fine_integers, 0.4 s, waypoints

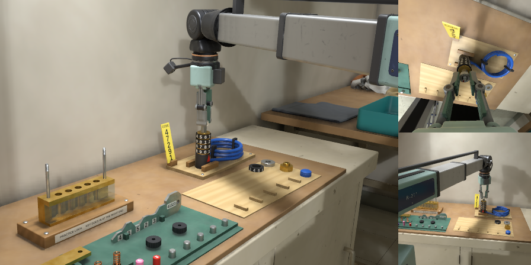R 830 -327 138, -1 -3 -100, 32 -95 2, 21. Base. Camera 159 579 412, 58 -77 -27, -79 -61 4
82990,-32698,13818,30745,4975,-247,2095,0,0,0

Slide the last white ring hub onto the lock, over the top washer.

82989,-32692,13218,30762,4976,-200,1297,2,2,0
